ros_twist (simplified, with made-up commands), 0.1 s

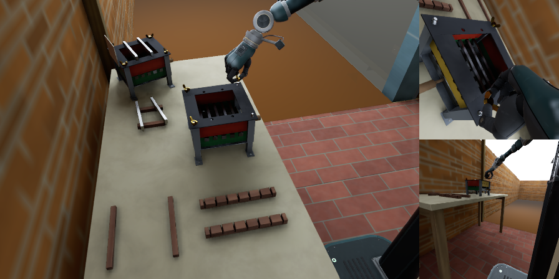R 488 -529 996, 7 -14 -99, 88 47 0, 4, tips 18 33 106, 18 59 107, 7 44 68, -10 41 61, -22 40 55. Base. Camera 740 396 1594, -11 -72 -68, -98 19 -4

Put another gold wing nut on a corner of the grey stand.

twist: {linear: {x: -0.011, y: -0.047, z: -0.023}, angular: {x: 0.00, y: 0.00, z: 0.00}}
gripper: {position: 0.002}
thumb: {thumb_x: 0.000, thumb_y: 0.000, thumb_z: 0.000}
index: {index_x: 0.000, index_y: 0.000, index_z: 0.000}
middle: {middle_x: 0.000, middle_y: 0.000, middle_z: 0.000}
ring: {ring_x: 0.000, ring_y: 0.000, ring_z: 0.000}
little: {little_x: 0.000, little_y: 0.000, little_z: 0.000}
cmd_vel: {linear: {x: 0.000, y: 0.000}, angular: {z: 0.00}}
